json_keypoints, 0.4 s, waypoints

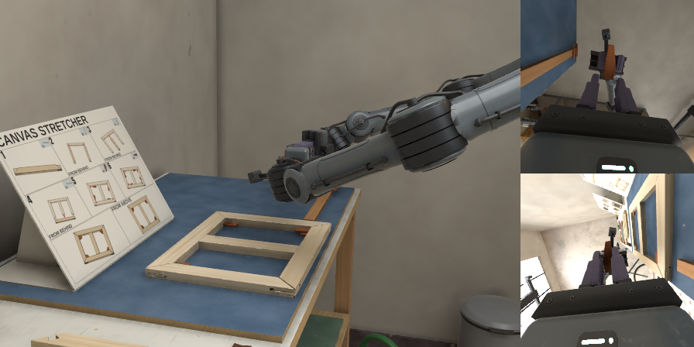R 660 9 163, 17 99 0, 0 0 -100, 19. L 625 38 163, 17 -99 0, 0 0 100, 31. Base. Camera 182 1302 460, 39 -89 -24, -91 -40 1
{"right": {"points": [639.8, -109.6, 162.4, 660.2, 8.6, 182.4, 660.2, 8.7, 143.2]}, "left": {"points": [603.9, 156.1, 162.9, 624.6, 37.8, 187.9, 624.6, 38.0, 137.1]}, "base": [0.0, 0.0, 0.000]}

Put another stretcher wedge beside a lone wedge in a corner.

{"right": {"points": [639.5, -109.3, 161.9, 659.9, 8.8, 178.9, 659.8, 9.0, 146.3]}, "left": {"points": [606.2, 143.9, 162.4, 627.1, 25.6, 187.2, 627.0, 25.8, 136.4]}, "base": [0.0, 0.1, 0.000]}
